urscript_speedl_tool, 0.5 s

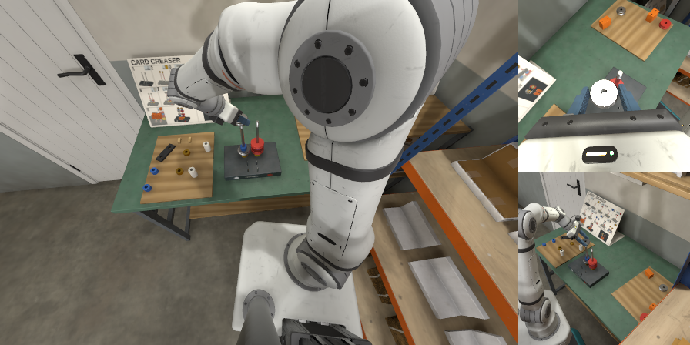R -64 402 470, 45 76 46, 72 -1 -69, 54. Base. Camera 646, 0 85 53, 100 0 0

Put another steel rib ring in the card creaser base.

speedl(in_tool([-0.048, 0.000, 0.056, 0.00, 0.00, 0.00]), a=5)
rq_move(153)
set_base([0.000, 0.000, 0.000])
